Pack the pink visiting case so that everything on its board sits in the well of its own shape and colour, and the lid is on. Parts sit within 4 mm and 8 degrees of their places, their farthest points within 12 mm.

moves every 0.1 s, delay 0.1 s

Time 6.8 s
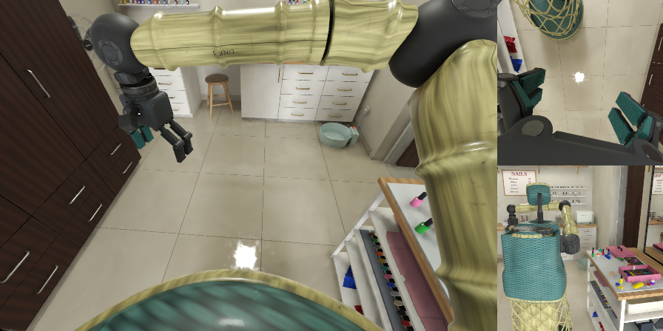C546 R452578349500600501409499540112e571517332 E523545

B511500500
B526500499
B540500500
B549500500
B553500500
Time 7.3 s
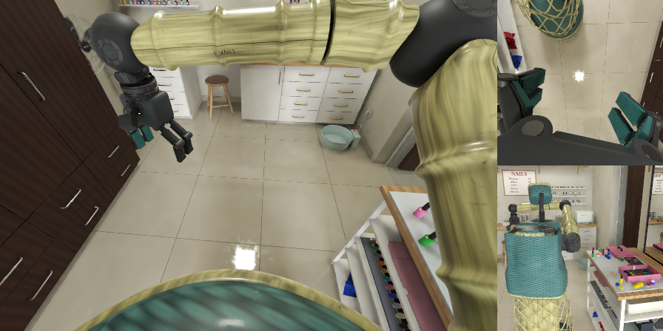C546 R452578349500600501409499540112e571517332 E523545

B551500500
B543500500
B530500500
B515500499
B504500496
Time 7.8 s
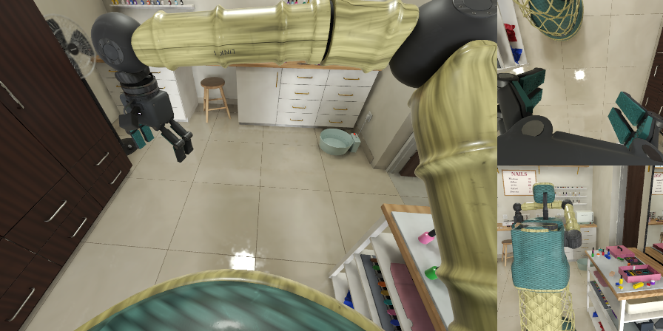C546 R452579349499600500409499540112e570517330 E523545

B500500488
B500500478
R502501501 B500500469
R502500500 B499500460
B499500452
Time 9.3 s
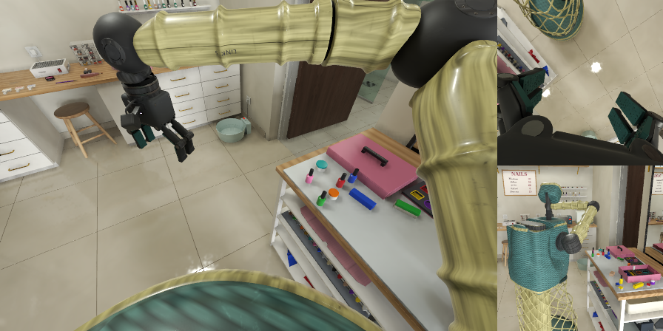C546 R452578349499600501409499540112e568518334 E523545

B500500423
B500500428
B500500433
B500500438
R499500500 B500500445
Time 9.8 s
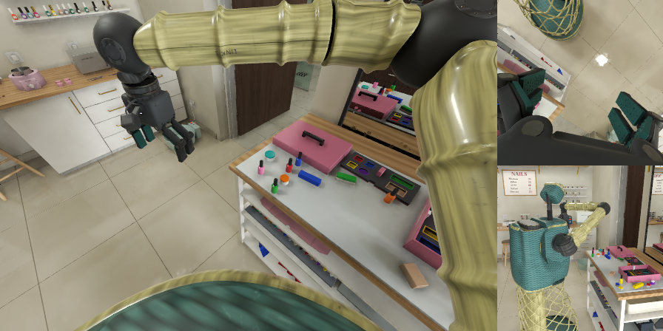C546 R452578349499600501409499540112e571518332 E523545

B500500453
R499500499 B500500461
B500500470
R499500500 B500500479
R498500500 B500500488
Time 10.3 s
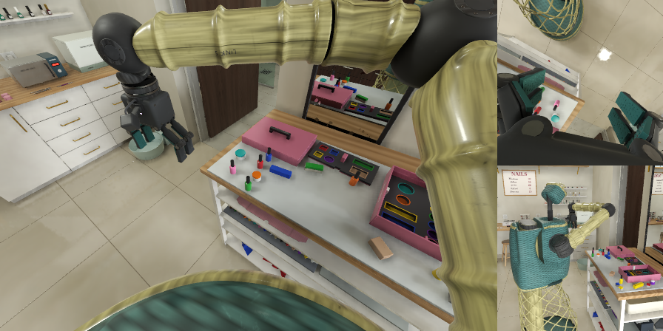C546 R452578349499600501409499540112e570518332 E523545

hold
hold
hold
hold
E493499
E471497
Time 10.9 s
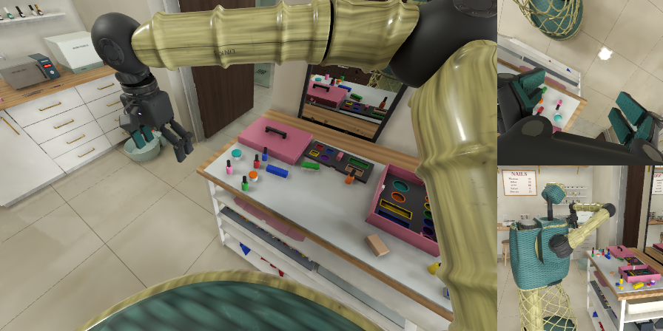C546 R452578349499600501409499540112e571518332 E523545

E439495
E412492
E401491
E412492
E441495
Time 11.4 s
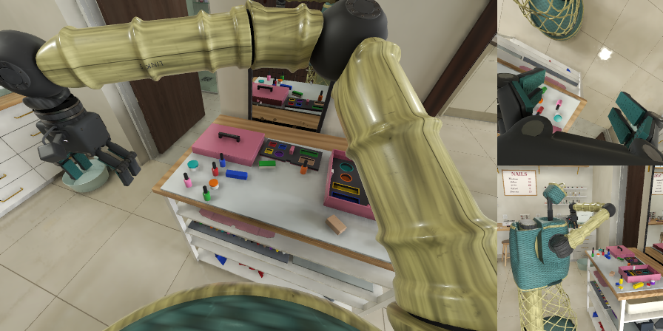C544 R418579327499600500401499510112e537518348 E505544

hold
hold
hold
hold
hold
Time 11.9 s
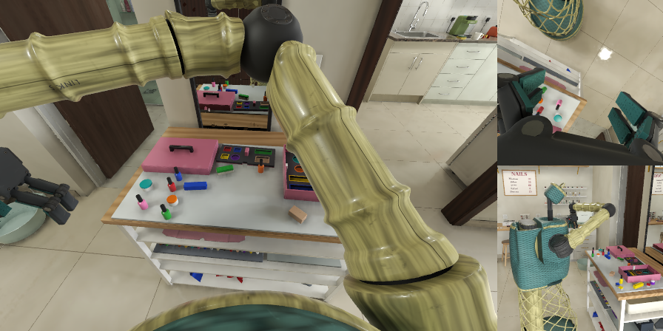C543 R401579308499600500401499489112e512518352 E493543

hold
R502495503
R504491508500501499500
R510491519500502499500
R515493531500504500500
R520496541500505500500
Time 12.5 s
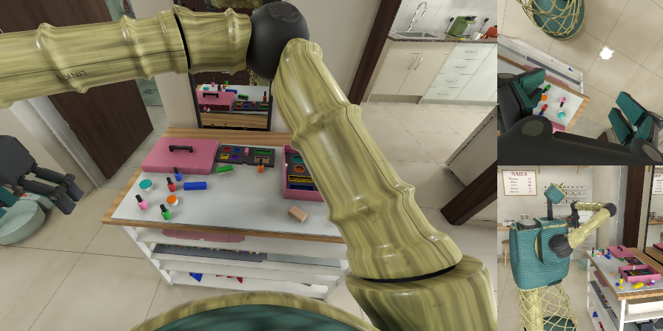C543 R404576314500600500400500491112e516518353 E493543

R523498547500505500500
R524500549500505500500
R524501549500506500500
R524504548500506500500
R524509547500505499500
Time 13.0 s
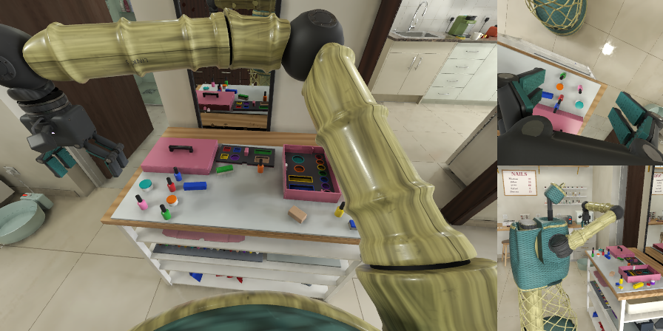C543 R417576339500600500400500502112e533521359 E493543

R523518545500505499500
R520528541501505500500
R517536534501504500500
R514543527501503500500
R510548520500502500500
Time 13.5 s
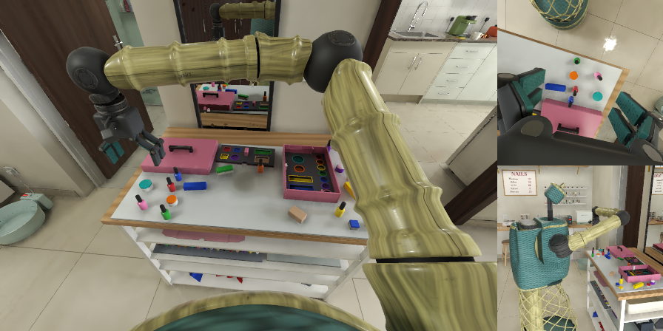C543 R428588359500600500400500510112e547529365 E493543

R507551515
R505551510501501500500
R503548506501501500500
R501539503
R501529501
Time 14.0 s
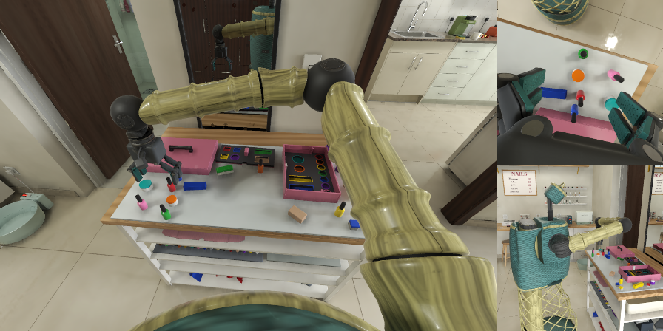C543 R432617367500600500401500513112e550542369 E493543

R500522500
R500518500
R499510500
hold
hold
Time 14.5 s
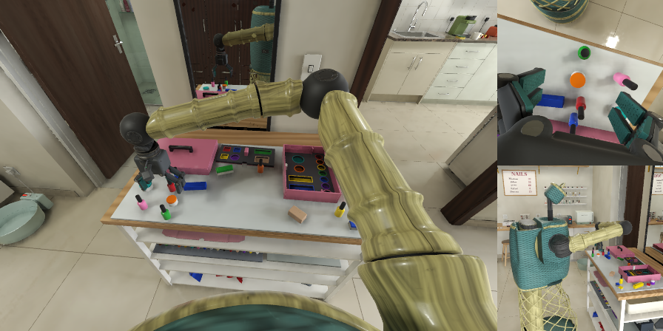C543 R432626367500600500401500512112e549548370 E493543

hold
hold
hold
R501506499500500500460
R503512499500500500460
R504520500500500500460e503514503
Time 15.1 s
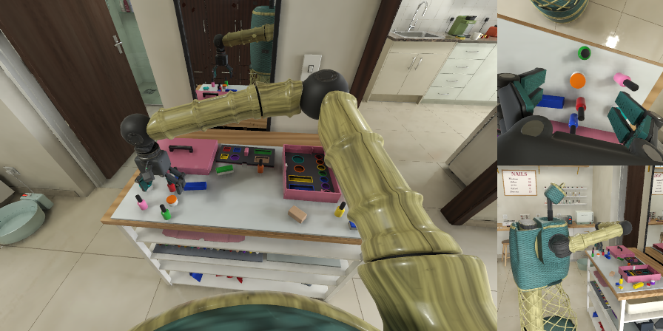C543 R432628367500600500401500512104e549548371 E493543

R503525500500500500466
R502525500
R500519499
R500512499
R500508500
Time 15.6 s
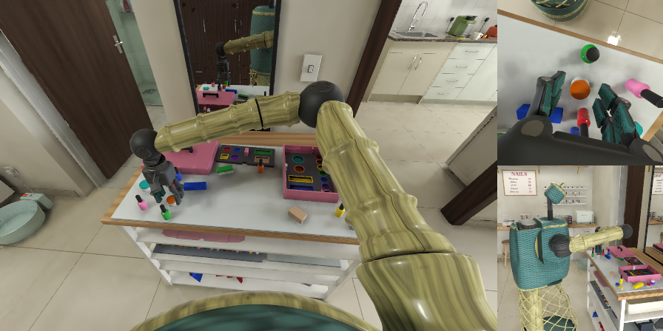C543 R433640367500600500401500512060e550555372 E493543

R500504500
hold
R500499500500500500468
R500499500
hold
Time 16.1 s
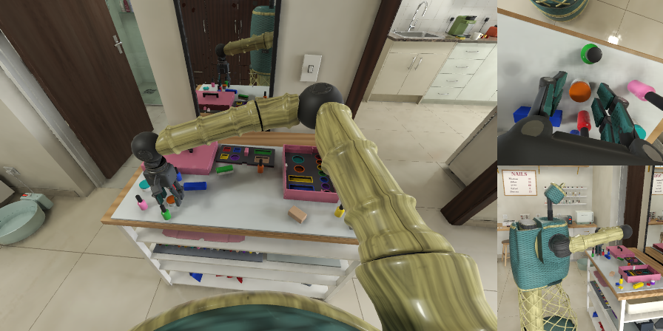C543 R433641368500600500401500512046e550557372 E493543

hold
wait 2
R500495500500500500493
R502488500500500500504
R509478503500501500500
R517471506500503500500
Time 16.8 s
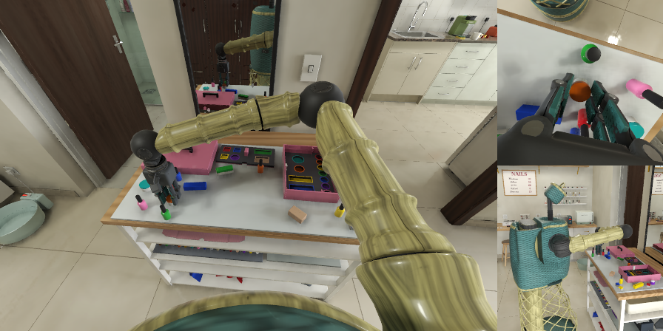C543 R433639367500600500401500512033e550555372 E493543

R529470511500505500500
R540474514500506500500
R546481517500507500500
R549487517499508499500e549496495
R550492517499508499500
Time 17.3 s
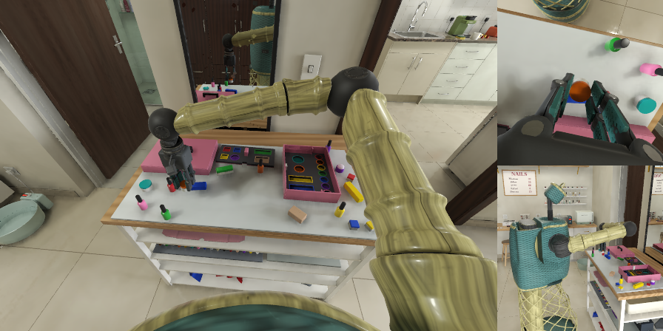C543 R450625373499600501402499522033e569547370 E493543

R550495518500508499500
R551497518500508499500
R551498518500508500500
R551500517500508500500
R551500517500509499500e545505485
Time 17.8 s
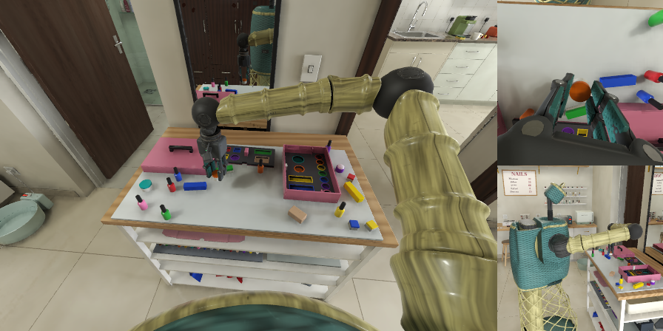C543 R478622383499600500407499536033e595546364 E493543

R550500518500509499500
R550500518500508499500
R550499518500508500500
R550499517500508500500
R550500518500508499500
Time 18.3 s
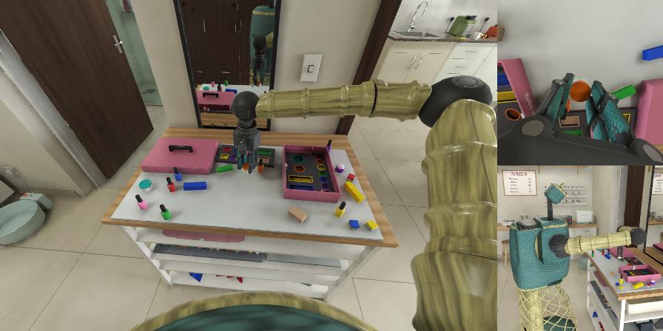C543 R506622392499600500414499551033e619548355 E493543

R550500518500508499500e533506480
R550500518500508499500e533508479
R551500517500508500500e532508478
R550501517500508500500
R549503517500508499500
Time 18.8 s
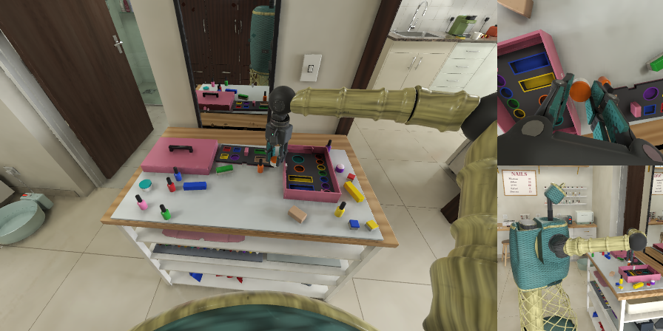C543 R531622400500600500421500562033e638551343 E493543

R547508517500508499500
R542513515500507499500
R529520510500505500500
R514524505
R505520502501501499500
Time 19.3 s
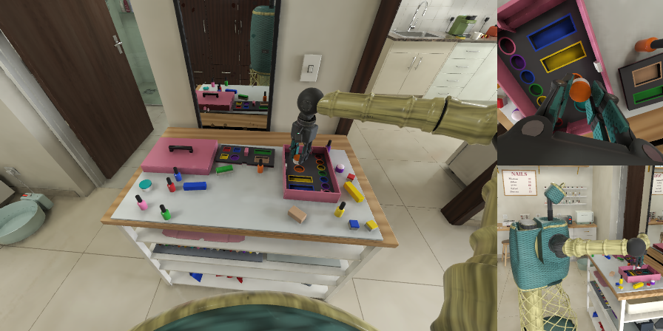C543 R557629409499600499431500573033e649555333 E493543

R501512500e500507501
R499505499
hold
hold
R498500500
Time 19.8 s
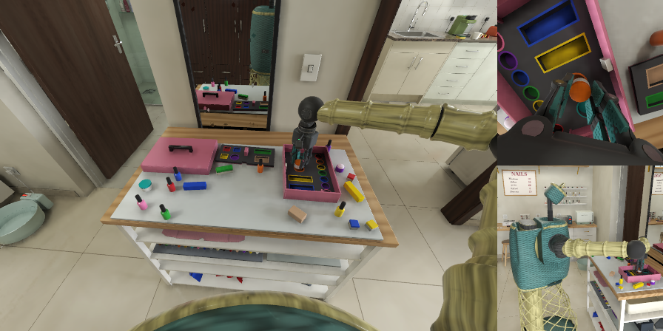C543 R559635409500600500432500573033e649557333 E493543

R499500500
R501501499
R503502497
R503502497
R502503498
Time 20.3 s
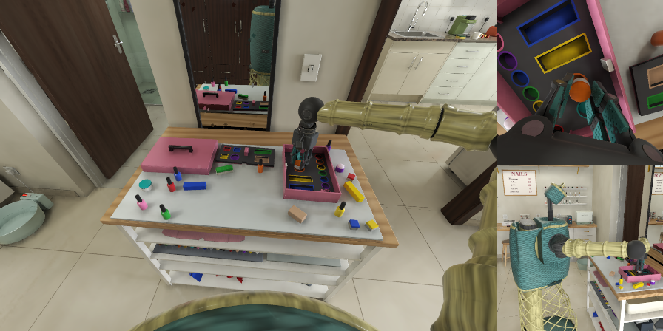C543 R559635409500600500432500573033e650558333 E493543

R500504499
R499505499
R499506499
R500508500
R500509500
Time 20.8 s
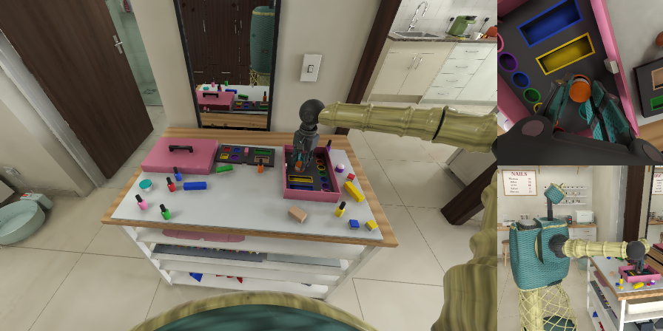C543 R560637409500600500432500573033e650558333 E493543

R500500501
hold
hold
hold
hold
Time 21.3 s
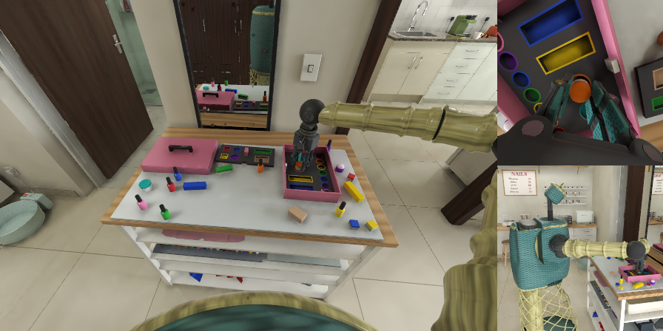C543 R560637408500600500432500573033e650558333 E493543

hold
hold
R499502500
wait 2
R500503500
R499503500
hold
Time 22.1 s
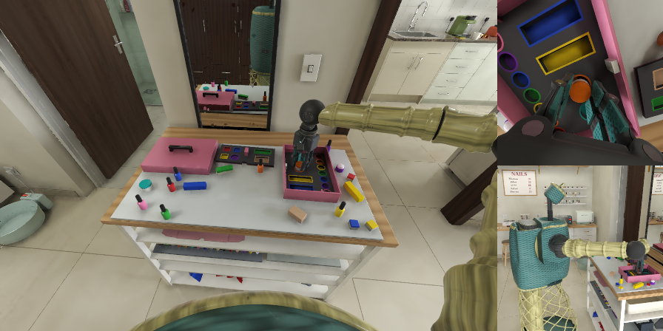C543 R560637409500600500432500573033e650558333 E493543

hold
R499503501
R500503501
hold
R500503500
R500503499
hold
R499503499
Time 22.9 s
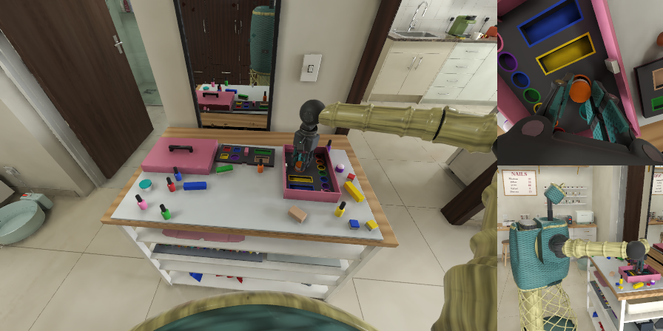C543 R560637408500600500432500573033e650558333 E493543

R498503499
R498503500
hold
R500503500
hold
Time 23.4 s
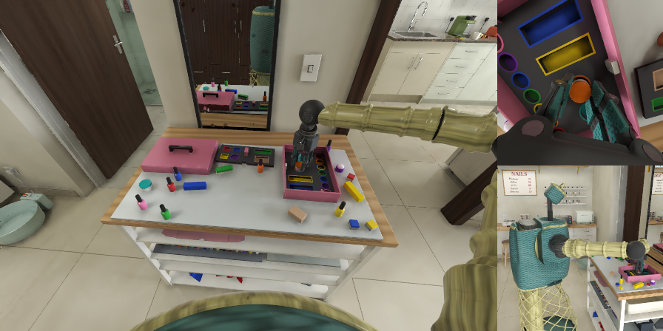C543 R560637408500600500432500573033e650558333 E493543

hold
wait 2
R499503501
R499503502
R499503503
R500504503
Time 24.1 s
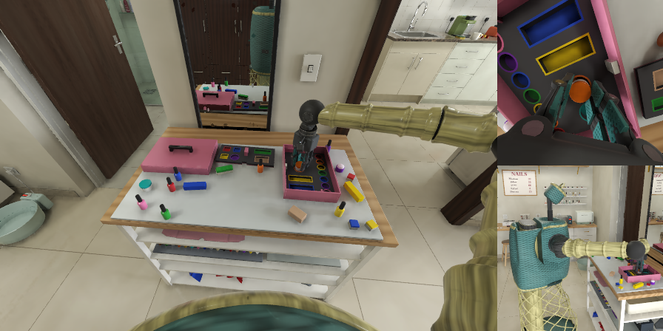C543 R560637409500600500432500573033e650558333 E493543

R501503504
hold
R501504504
R501503503
R501503501
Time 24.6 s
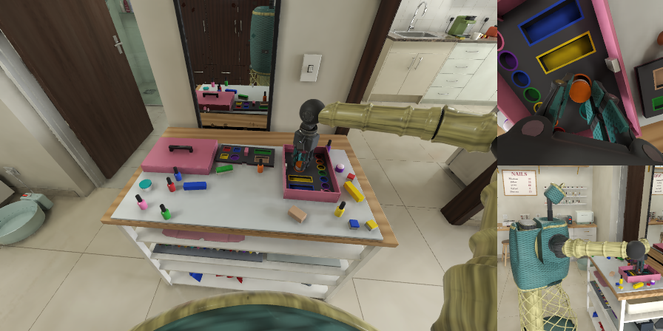C543 R561637409500600499432501573033e650558333 E493543

hold
R500503500
R500503498
hold
R500503497
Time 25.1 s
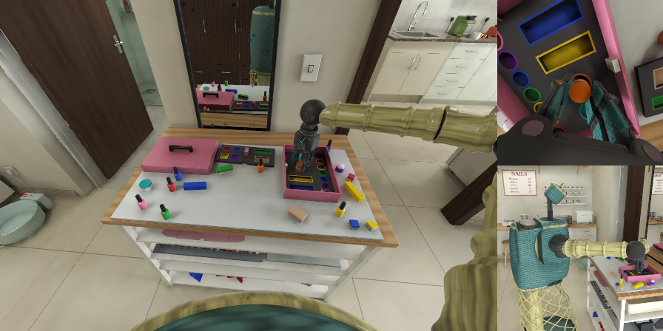C543 R561637409500600501432500573033e651558332 E493543

R499503496
R500503498
R501503501
R501503502
R500504501
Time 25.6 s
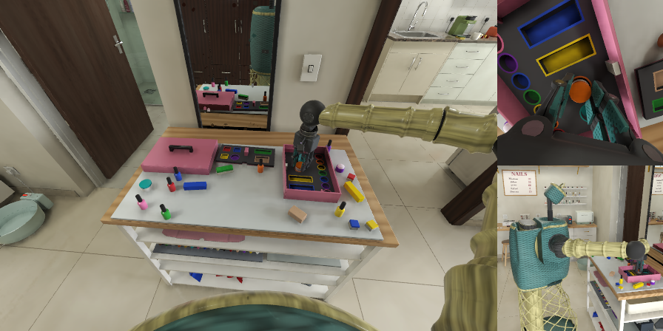C543 R560637408500600500432500573033e651558333 E493543

hold
R500504500
hold
hold
R500503500500499500500
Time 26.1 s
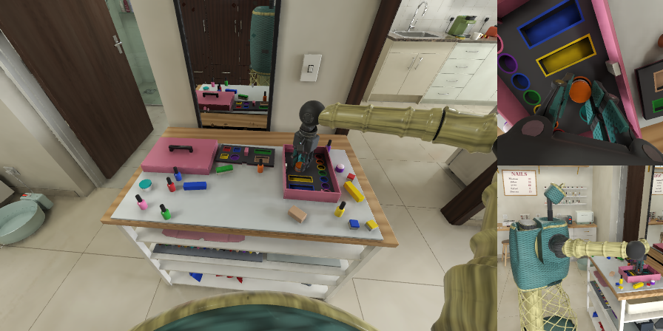C543 R560637408500600500432500573033e650558333 E493543

hold
hold
R500503500
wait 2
R500503501
R501503500
hold
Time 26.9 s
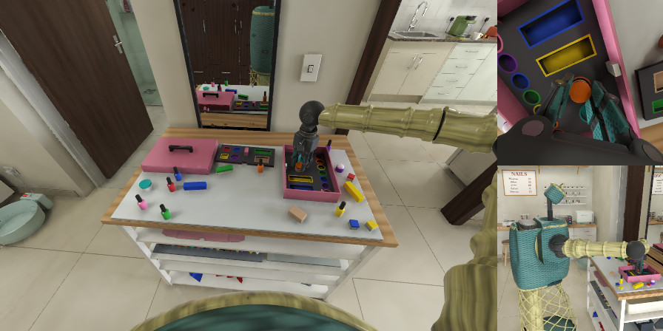C543 R560638408500600500431500573033e651558333 E493543

R500504499
hold
R500503500
hold
R500499500
hold
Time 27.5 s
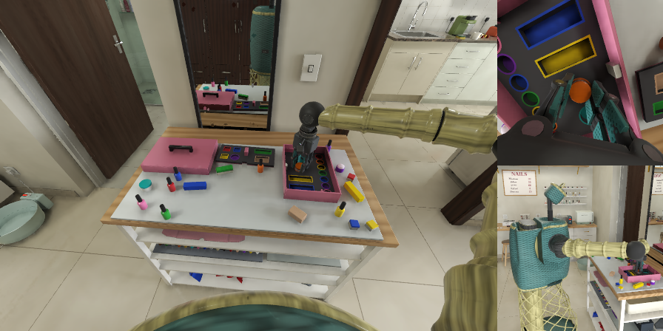C543 R560638407500600500431500573033e651558332 E493543

hold
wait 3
R499499499
hold
R498501499
R499503500
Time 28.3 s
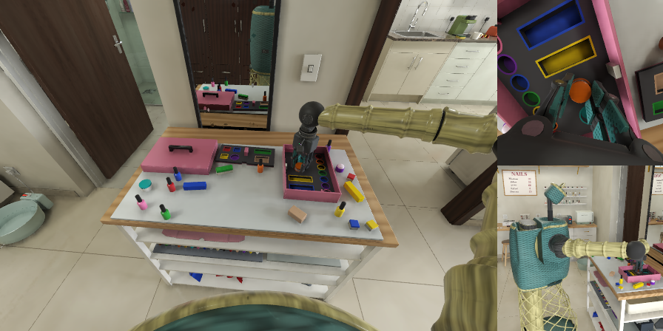C543 R560638407500600500431500573033e650558332 E493543

R500503501
R501502502
R501503502
R501503502
hold
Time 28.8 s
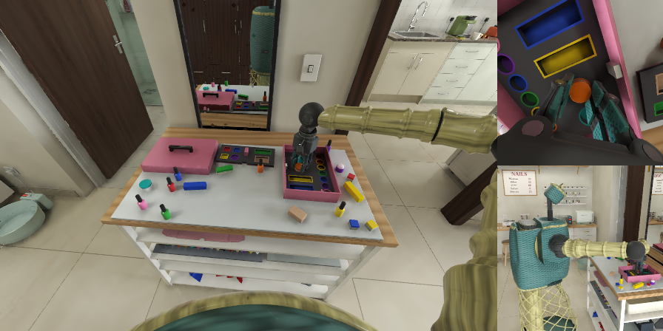C543 R560639408500600500431500573033e650559333 E493543

R500500501500500500500
R500501500
hold
hold
hold
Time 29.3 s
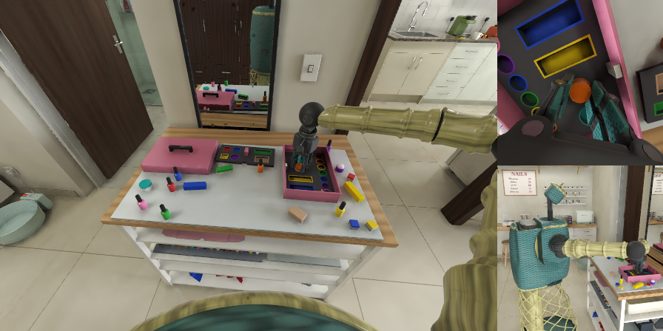C543 R560639408500600499431500573033e650559333 E493543

hold
R500500500
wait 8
R500500500500500500510
hold
R500500500501500499500
hold
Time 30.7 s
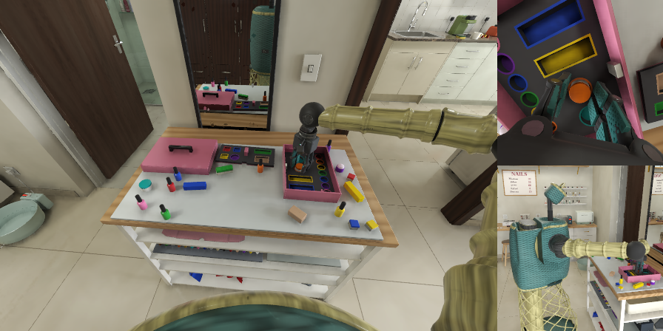C543 R560639408499600500431500573043e650559332 E493543

hold
hold
R499494500
R498487499
R495477499
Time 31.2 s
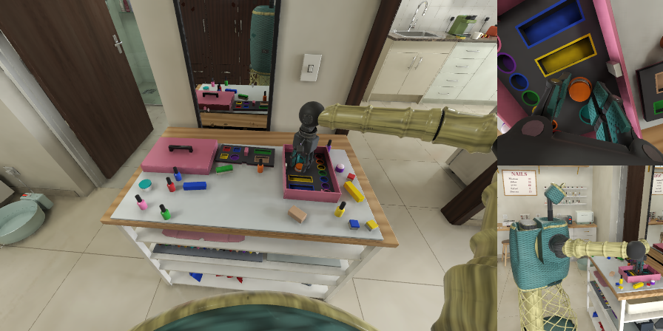C543 R560637408500600500431500573043e650558332 E493543

R488470498500499500527
R473471496500497500500
R459478494500496500500
R450487493500495500500e472490523
R446493492500495500500e468494526
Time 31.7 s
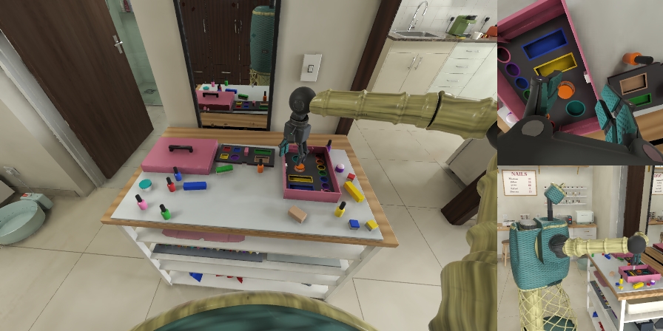C543 R546624406500600501428500569070e645551336 E493543

R445497492500495500500e466495526
R445499492500495500500e463495526
R446500492500495500500e461496525
R446500492500495500500
R446500492500495501500
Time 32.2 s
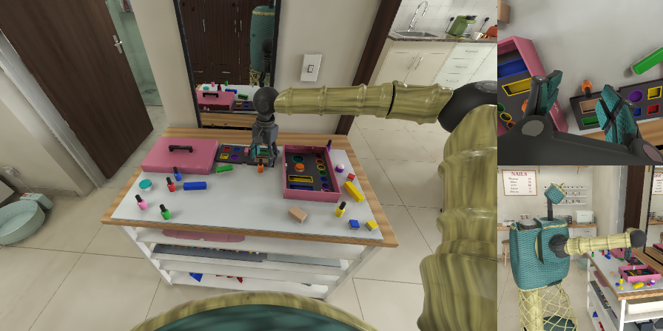C543 R517623402501600500422500562070e626548351 E493543

R446500492500494501500
R446500492500494500500
R446500492500495500500e454501519
R445500492500495501500
R446500492500495501500
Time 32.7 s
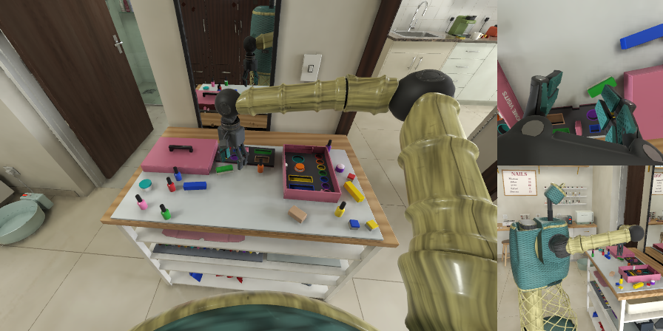C543 R487623398501600500416501554070e602546362 E493543

R446500492501495500500
R446500492501495500500
R446500492500495501500
R446500492500495501500
R446499492500495501500e450506506
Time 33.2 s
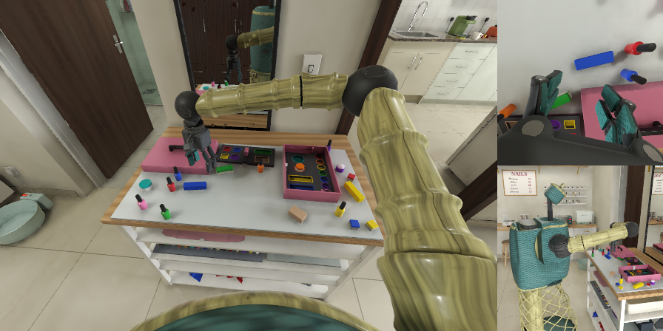C543 R458623395501600500411501546070e576546369 E493543

R445499491501495501500
R446500491501495500500
R447500492500494500500
R446501492500494501500
R446504492501495501500
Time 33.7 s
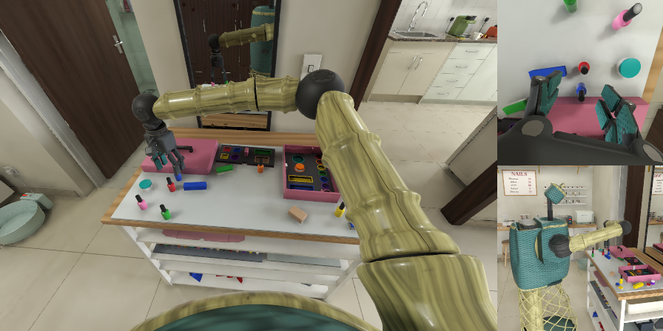C543 R428624391501600500407501537070e547548371 E493543

R449508492501495501500
R453512493501496501500
R464518495501497501500
R476521497500497500500
R488518499
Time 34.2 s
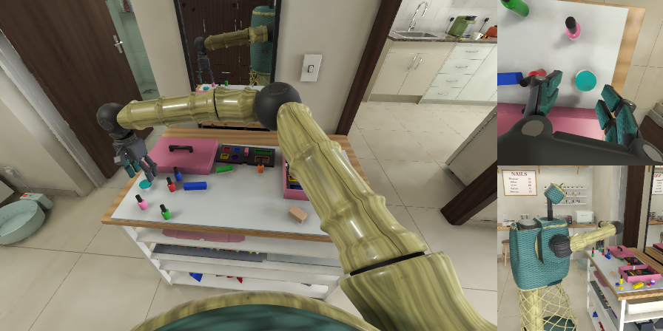C543 R404630387500600500404500529070e522554367 E493543

R496512500
R499506500501500501500
hold
hold
hold
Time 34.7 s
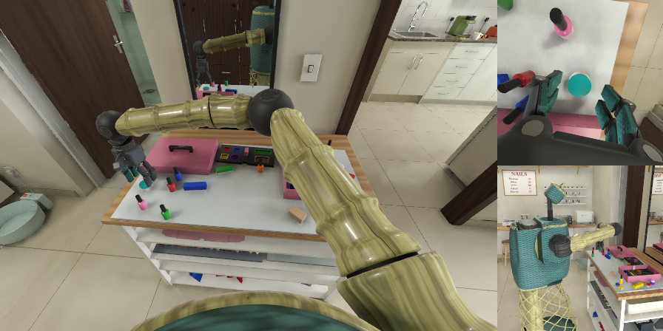C543 R402635387500600500404500528070e518558366 E493543

R501504499
R502509499
R501512499
R500513500
R500511499
R500507499
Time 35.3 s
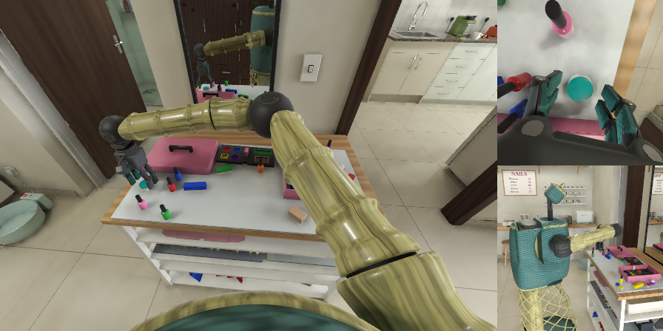C543 R402639387500600500404500528070e518560367 E493543

hold
R500500500
R500499500500500500468
hold
hold
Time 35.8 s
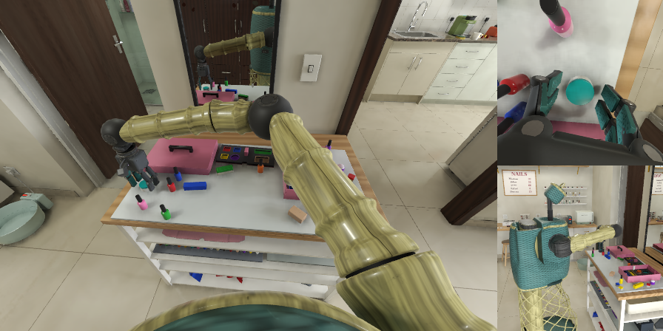C543 R402641387500600500404500528069e518561367 E493543

hold
hold
hold
R500500500500500500494
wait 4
R500495500
R500487500
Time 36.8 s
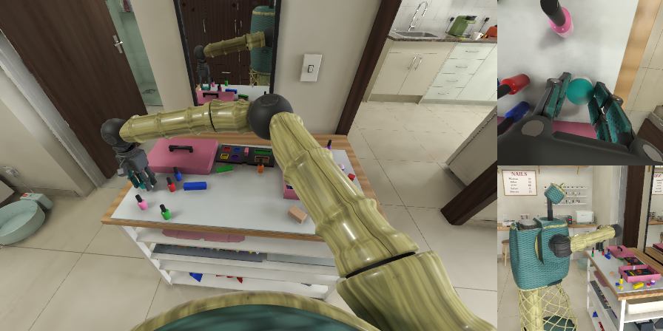C543 R402641387500600500404500528043e518561367 E493543

R502475500
R507466501
R520463505
R533466509
R544474511
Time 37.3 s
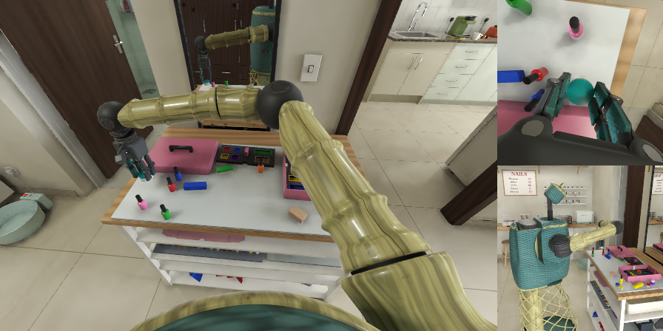C543 R408626388500600501404500528043e523553367 E493543

R550483512
R552490513
R552494514
R553497514
R553498513
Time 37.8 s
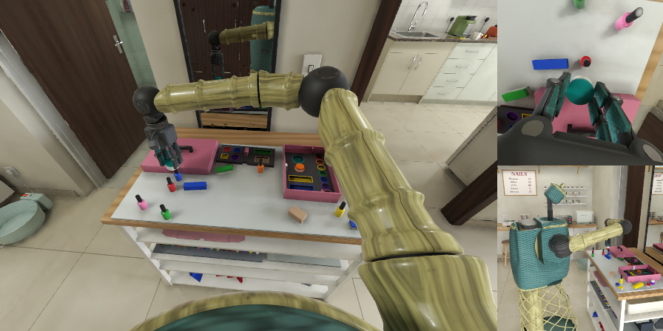C543 R435619395499600501404499528043e549547370 E493543

R553499513
R553500513e548504498
R553500513e548504496
R553500513
R552499513
